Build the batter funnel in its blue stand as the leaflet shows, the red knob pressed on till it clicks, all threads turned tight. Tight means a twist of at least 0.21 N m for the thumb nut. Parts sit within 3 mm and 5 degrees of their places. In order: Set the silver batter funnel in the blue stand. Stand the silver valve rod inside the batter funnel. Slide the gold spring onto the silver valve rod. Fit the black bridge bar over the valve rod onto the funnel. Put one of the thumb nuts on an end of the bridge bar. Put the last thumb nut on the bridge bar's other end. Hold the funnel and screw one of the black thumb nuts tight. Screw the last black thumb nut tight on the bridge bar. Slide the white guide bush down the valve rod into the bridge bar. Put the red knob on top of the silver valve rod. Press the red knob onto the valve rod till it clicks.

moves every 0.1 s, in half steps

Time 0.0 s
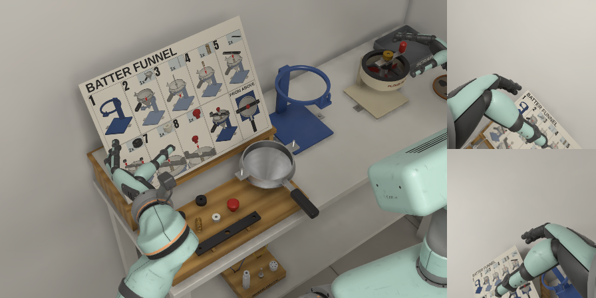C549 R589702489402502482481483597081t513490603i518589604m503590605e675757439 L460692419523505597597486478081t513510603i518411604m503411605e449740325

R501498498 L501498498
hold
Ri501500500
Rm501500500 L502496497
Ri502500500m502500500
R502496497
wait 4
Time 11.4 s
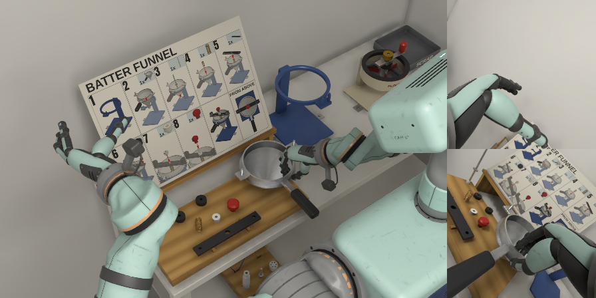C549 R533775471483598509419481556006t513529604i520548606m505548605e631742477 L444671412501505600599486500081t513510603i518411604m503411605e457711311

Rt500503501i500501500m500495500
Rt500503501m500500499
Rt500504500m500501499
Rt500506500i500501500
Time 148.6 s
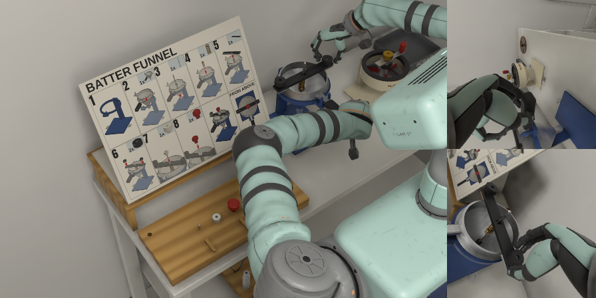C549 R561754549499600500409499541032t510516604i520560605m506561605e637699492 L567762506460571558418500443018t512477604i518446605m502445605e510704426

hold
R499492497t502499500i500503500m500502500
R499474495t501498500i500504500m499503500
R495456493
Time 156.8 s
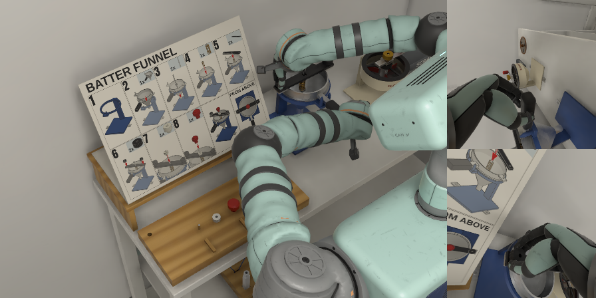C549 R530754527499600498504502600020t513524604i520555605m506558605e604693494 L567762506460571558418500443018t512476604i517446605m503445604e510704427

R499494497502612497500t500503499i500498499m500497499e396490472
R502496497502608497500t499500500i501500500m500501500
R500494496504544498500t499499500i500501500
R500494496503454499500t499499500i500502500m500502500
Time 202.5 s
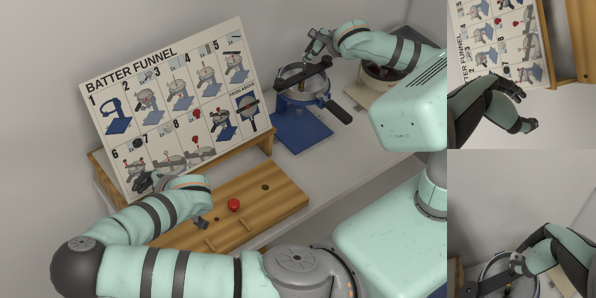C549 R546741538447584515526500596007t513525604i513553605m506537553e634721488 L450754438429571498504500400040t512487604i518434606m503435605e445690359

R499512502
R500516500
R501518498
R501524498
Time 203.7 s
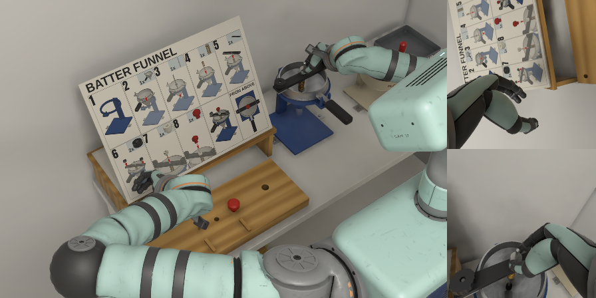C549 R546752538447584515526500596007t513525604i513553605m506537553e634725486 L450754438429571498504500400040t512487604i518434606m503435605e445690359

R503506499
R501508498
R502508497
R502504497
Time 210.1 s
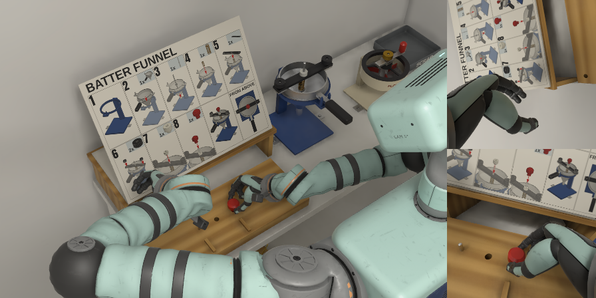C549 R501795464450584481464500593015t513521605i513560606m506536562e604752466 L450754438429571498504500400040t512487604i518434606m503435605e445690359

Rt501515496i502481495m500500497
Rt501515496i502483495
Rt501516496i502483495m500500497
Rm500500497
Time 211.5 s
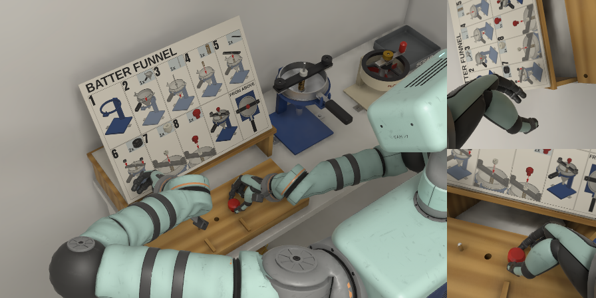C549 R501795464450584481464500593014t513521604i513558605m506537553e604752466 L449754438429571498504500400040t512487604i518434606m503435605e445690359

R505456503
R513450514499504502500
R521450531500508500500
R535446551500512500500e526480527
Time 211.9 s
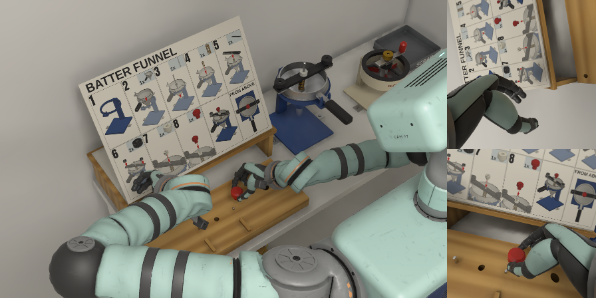C549 R503785468449584483467500594014t513521604i513558605m506537553e606749470 L449754438429571498504500400040t512487604i518434606m503435605e445690359

R544440567500518500500e536476530
R548438572500520500500e535476527
R550438573500520500500e535472527
R549438575500520500500
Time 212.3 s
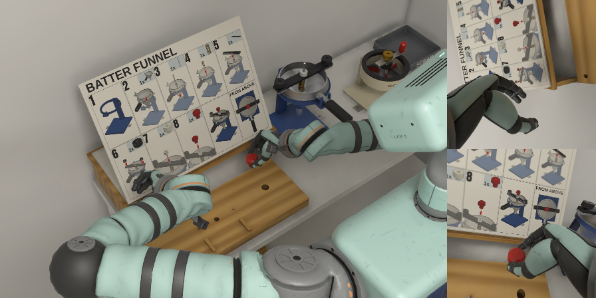C549 R513772484447584490481500598014t513521604i513558605m506537553e615744477 L450754438429571498504500400040t512487604i518434606m503435605e445690359

R547438574500520500500
R548438572501520498500
R548438572501520498500e527464525
R548438572500522500500e525460524
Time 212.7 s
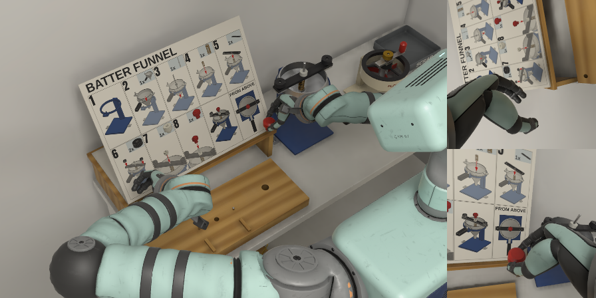C549 R523759501447585498496500600014t513521604i513558605m506537553e621737482 L450754438429571498504500400040t512487604i518434606m503435605e445690359

R549438575500522500500
R549440575501522498500
R549442575501520498500
R551444576501520498500
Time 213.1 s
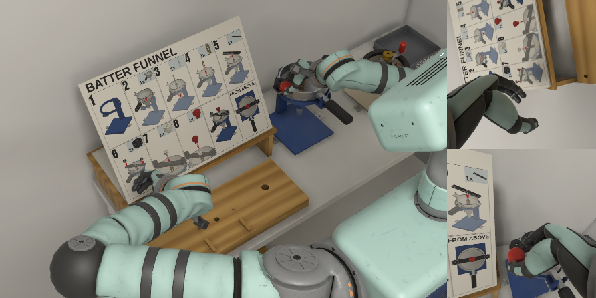C549 R534746518447585506512500599014t513521604i513558605m506537553e627728486 L450754438429571498504500400040t512487604i518434606m503435605e445690359

R551448576503520499500
R546460571502518501500
R541474561500516500500e514474508
R530496540
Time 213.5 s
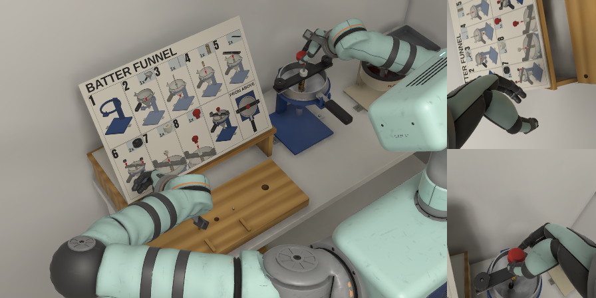C549 R544738534449585514526500597014t513521604i513558605m506537553e631722488 L450754438429571498504500400040t512487604i518434606m503435605e445690359

R519512523
R510510511
hold
hold
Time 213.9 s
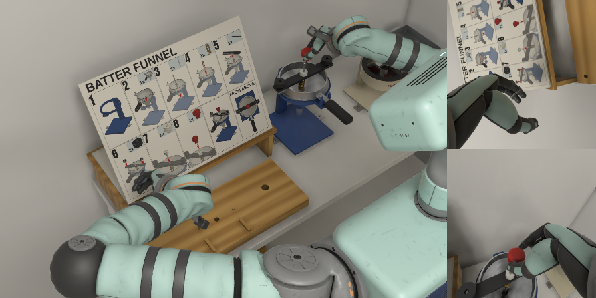C549 R547740538449585514527500596014t513521604i513558605m506537553e632722488 L450754438429571498504500400040t512487604i518434606m503435605e445690359

hold
hold
hold
R499498497
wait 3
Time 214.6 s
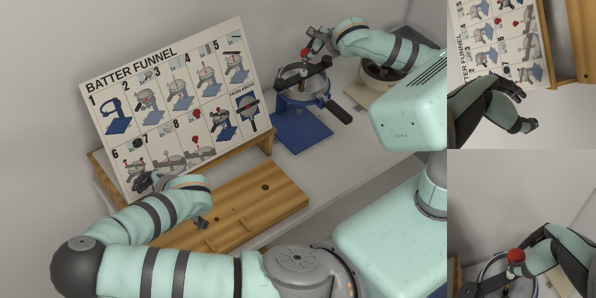C549 R546740538449585514527500596014t513521604i513558605m506537553e632722488 L450754438429571498504500400040t512487604i518434606m503435605e445690359

R499502497
R499508497
R501510498
R501510498
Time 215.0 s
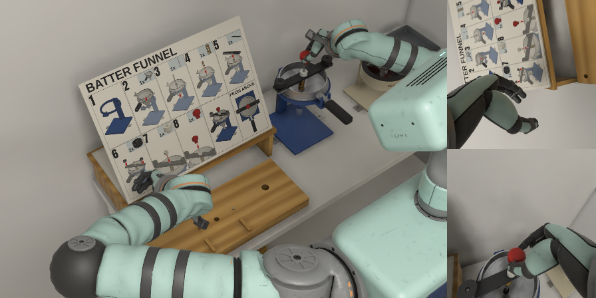C549 R546743538449585514527500596014t513521604i513558605m506537553e632723487 L450754438429571498504500400040t512487604i518434606m503435605e445690359

R501512498499500502500
R501512498
hold
hold
R500498496
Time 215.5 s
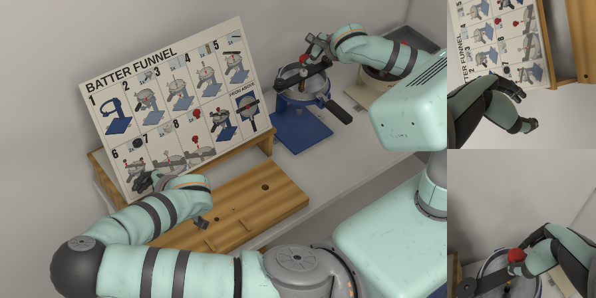C549 R546745538449585514527500596014t513521604i513558605m506537553e632724487 L450754438429571498504500400040t512487604i518434606m503435605e445690359

hold
R501498498
hold
Ri502484496m500501499
Rt501508498i501492498
Rt500499500i500501500m500499500
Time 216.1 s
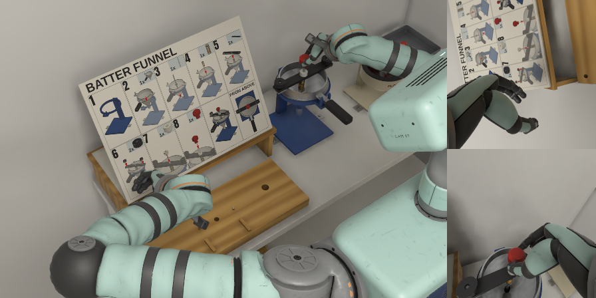C549 R546745538449585514527500596015t513520604i513558605m506538553e632724487 L450754438429571498504500400040t512487604i518434606m503435605e445690359

Rm500499501
Rt500498500i500501500
Rt500498500i500502500
Rt500497500i500503500
Rt500494500i500506500m500500503
Rt500495500i500504500m500500505
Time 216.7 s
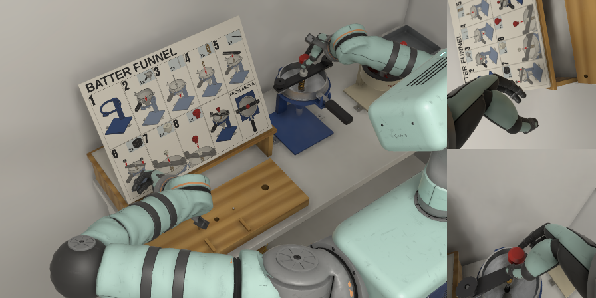C549 R546745538449585514527501596022t513516605i513564605m506537555e632724487 L450754438429571498504500400040t512487604i518434606m503435605e445690359

Rm500499506
Rt500499500m500500505
R506486497m500500504
R515472495
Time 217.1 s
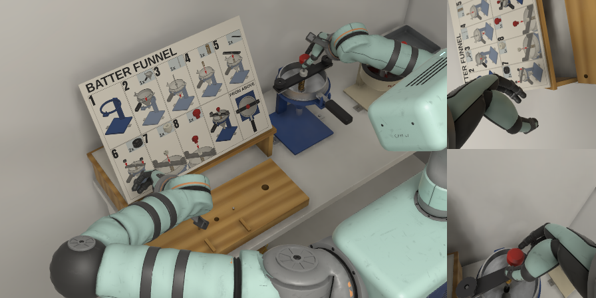C549 R547743537449585514527500596025t513513605i513565605m506537561e633724487 L450754438429571498504500400040t512487604i518434606m503435605e445690359

R516460493
R510452494
R505456499
R503468499
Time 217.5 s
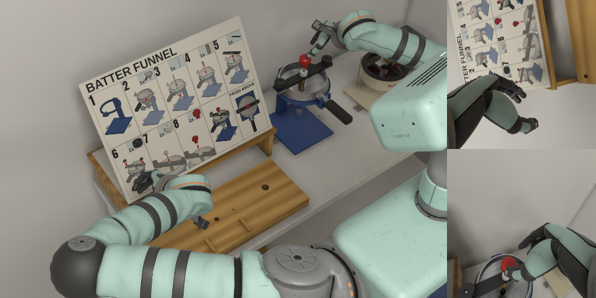C549 R549735537449585514527500596025t513513605i513565605m506537562e634720488 L450754438429571498504500400040t512487604i518434606m503435605e445690359

R501480498
hold
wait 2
Rt505502500i500504500m500500502
Rt527516498i501516499m499501515
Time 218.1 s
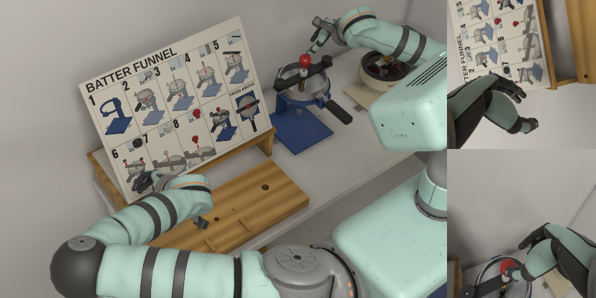C549 R549733537449585514527500596025t514514605i513566605m506537562e634719488 L450754438429571498504500400040t512487604i518434606m503435605e445690359

Rt542535487i505540489m497527540
Rt540551472i506547480m498572535
Rt516557462i508537479m499589509
Rt494546467i506519486m501569485
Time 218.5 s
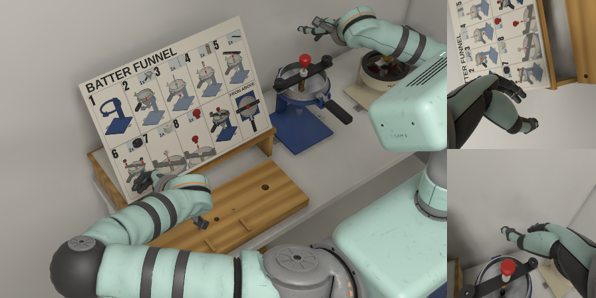C549 R549733537449585514527500596032t561560582i518612590m503596606e634719488 L450754438429571498504500400040t512487604i518434606m503435605e445690359

Rt490526481i504506494m501524488
Rt494508494i500497503m500503497
Rt497494505i495480516m499477513
Rt493482511i492453523m500440510
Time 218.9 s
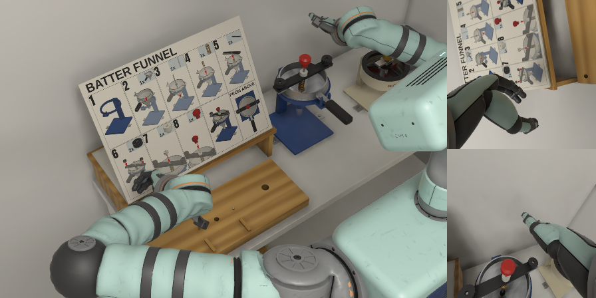C549 R549733537449585514527500596020t551583565i520613589m503619595e634719488 L450754438429571498504500400040t512487604i518434606m503435605e445690359

Rt483470510i493436518m501419481
Rt473463501i498442506m502438463
Rt475470496i501464498m501470464
Rt484480495i501484497
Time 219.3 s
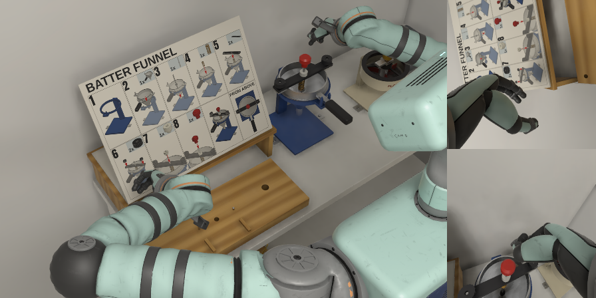C549 R549733537449585514527500596000t527548572i514547606m505538571e634719488 L450754438429571498504500400040t512487604i518434606m503435605e445690359

Rt491490496m501498494
Rt497497498i500497499m501499495
R499496497503498495500t498498499i500497499
R497498498507496488500t498498499
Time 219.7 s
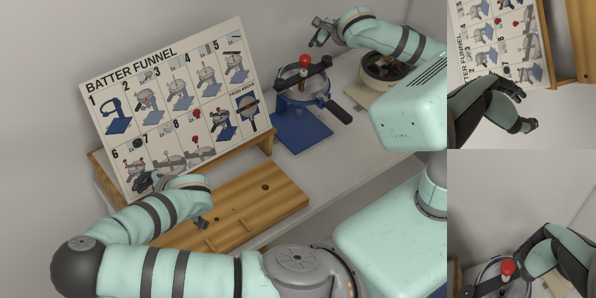C549 R548733537450585514526499597000t519539569i515541605m506536563e633719489 L450754438429571498504500400040t512487604i518434606m503435605e445690359

R495500497512494479500
R495500497513492473500t499499499
R492500498515492470500
R492500498515490470500
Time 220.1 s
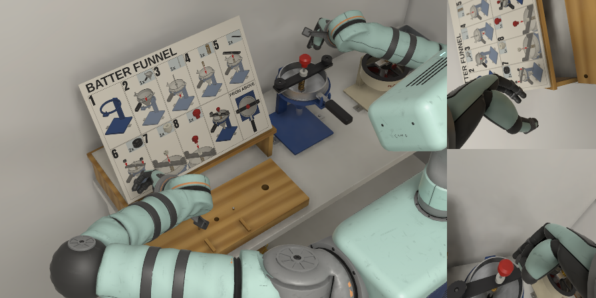C549 R547734537466592521519485597000t517537568i514540605m506536562e629718490 L450754438429571498504500400040t512487604i518434606m503435605e445690359

R493500496515490470500
R495500497515490470500
R495502497513492473500
R495502497513494478500
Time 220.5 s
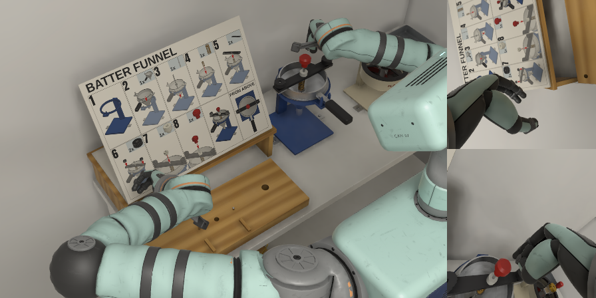C549 R546735537486594530507471595000t517537568i514540605m506536562e624716491 L450754438429571498504500400040t512487604i518434606m503435605e445690359

R498510496509494484500e492496502
R499520497
R501524498
R501520498500500500500
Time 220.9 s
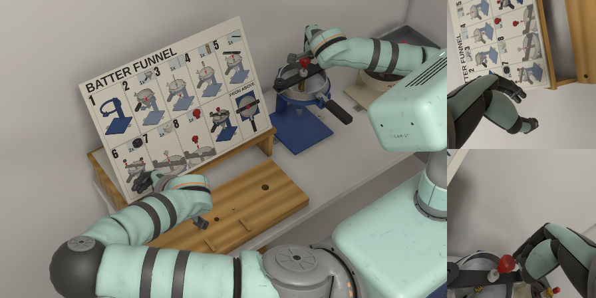C549 R546740537491594533502467594000t517537568i514540605m506536562e623717491 L450754438429571498504500400040t512487604i518434606m503435605e445690359

R501516498
R501514498
R501516498i500499500
R503522499
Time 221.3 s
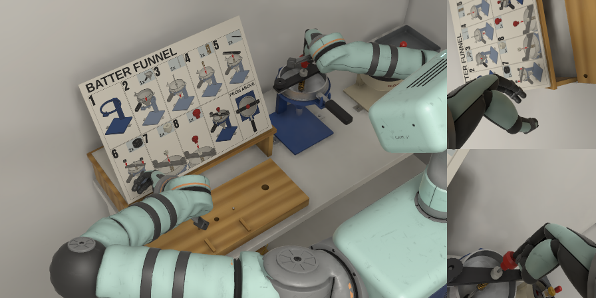C549 R546741537491594534502466594000t517537568i514543605m506536562e623718490 L450754437429571498504501400040t512487604i518434606m503435605e445690359

R502524501i500498499
Ri501496499
hold
hold
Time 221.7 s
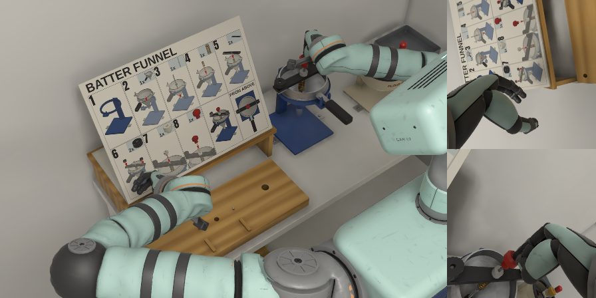C549 R546742537491593535502465594000t517537568i514543605m506536562e623719490 L450754437429571498504501400040t512487604i518434606m503435605e445690359

R502518504i501496499
R502498504i501495498
R503476502i501494498
R507458495496502502500
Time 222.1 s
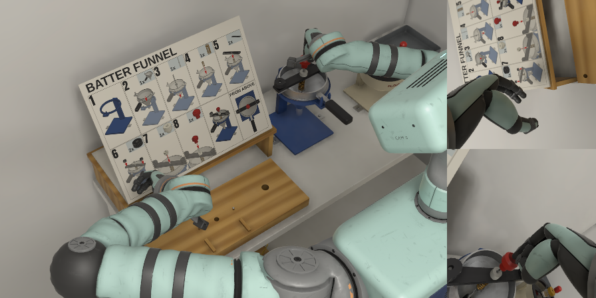C549 R546740537492594533502467594000t517537568i515538604m506536562e623718490 L449755438429571497504500400040t512487604i518434606m503435605e445690359

R515448479496502507500i499500500e511480504
R526450464493506517500i499502501e527484502
R534458453488510525500
R539462449484510528500
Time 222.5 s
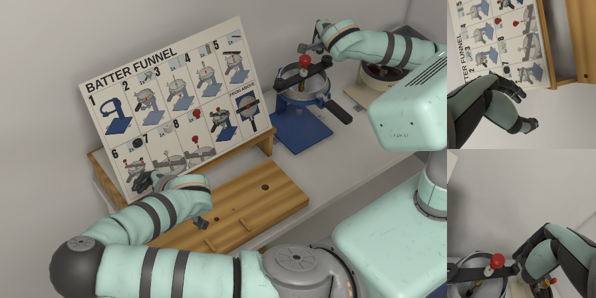C549 R550730531482594528510473596000t517537568i515540604m506536562e629715491 L450754437429571498504501400040t512487604i518434606m503435605e445690359

R542462448484512528500
R542464448484512528500
R541464445483510529500
R539466449484510528500
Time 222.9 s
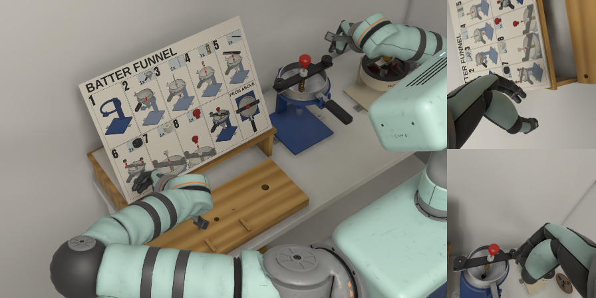C549 R559723519463591520522488597000t517537568i515540604m506536562e640713489 L450754438429571498504500400040t512487604i518434606m503435605e445690359

R536468454487510522500
R526476464490508517500
R516484477491504511500
R509492489
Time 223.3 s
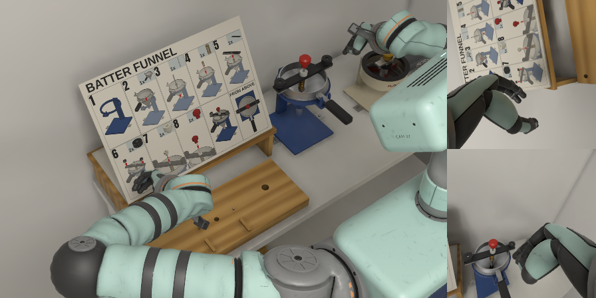C549 R564717511452586515528499596000t517537568i514540604m506536562e648708487 L450754438429571498504500400040t512487604i518434606m503435605e445690359

hold
hold
hold
hold
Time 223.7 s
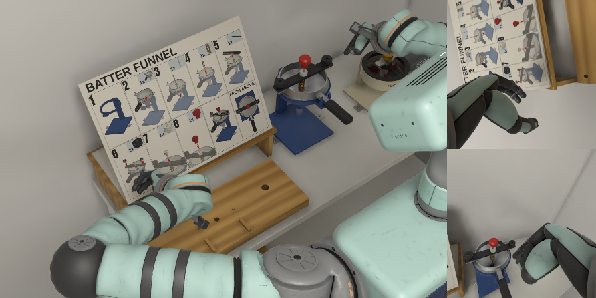C549 R564718511452586514528500596000t517537568i514540604m506536562e648708487 L450754438429571498504500400040t512487604i518434606m503435605e445690359

hold
hold
hold
hold
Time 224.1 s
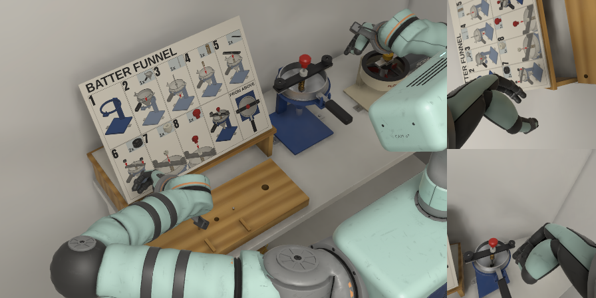C549 R564717511452586514528500596000t517537568i515540604m506536562e648708487 L450754438429571498504500400040t512487604i518434606m503435605e445690359

hold
hold
hold
hold
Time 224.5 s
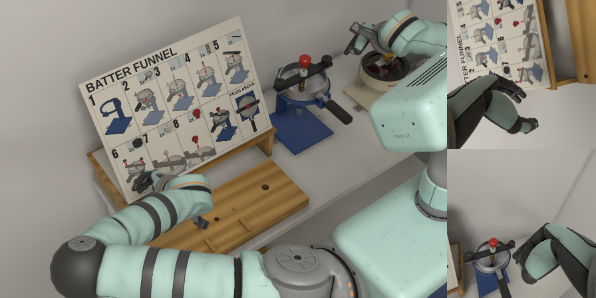C549 R564717511452586514528500596000t517537568i514540604m506536562e648708487 L450754438429571498504500400040t512487604i518434606m503435605e445690359

done
